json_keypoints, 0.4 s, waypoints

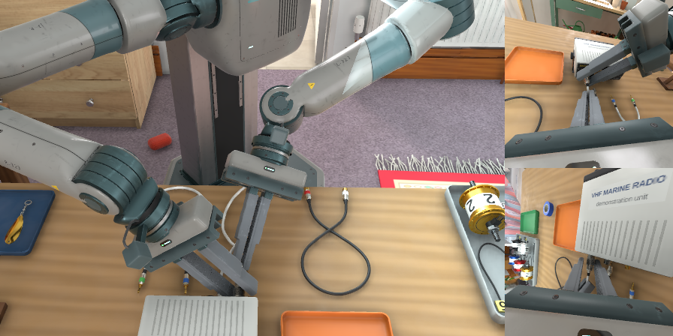R 564 -443 54, 48 41 -78, -50 -60 -62, 26. L 522 -409 50, 44 -70 -57, -65 -68 34, 4. Camera 879 -678 677, -56 46 -69, 63 77 0
{"right": {"points": [506.0, -491.9, 147.3, 575.6, -429.4, 68.7, 552.4, -457.2, 39.7]}, "left": {"points": [470.1, -325.7, 118.0, 514.6, -417.5, 53.7, 530.2, -401.0, 45.4]}}

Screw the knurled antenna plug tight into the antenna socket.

{"right": {"points": [555.2, -433.7, 173.3, 579.6, -427.0, 53.8, 549.8, -462.4, 54.7]}, "left": {"points": [470.4, -325.1, 117.8, 516.4, -415.5, 52.9, 529.3, -401.8, 46.1]}}
